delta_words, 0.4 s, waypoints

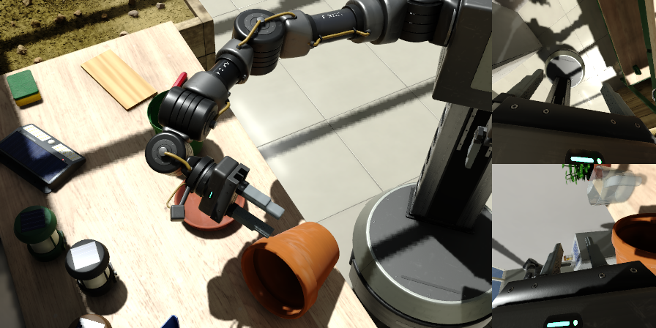R 30 837 531, 83 22 -51, -30 95 -8, 44. L 471 883 673, 0 100 0, -95 0 31, 110. Camera 1111, -1 79 61, 100 1 0

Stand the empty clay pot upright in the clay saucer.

R right 37 up 15 near 12 tipaway 7 ccw 6 tipleft 3 L right 0
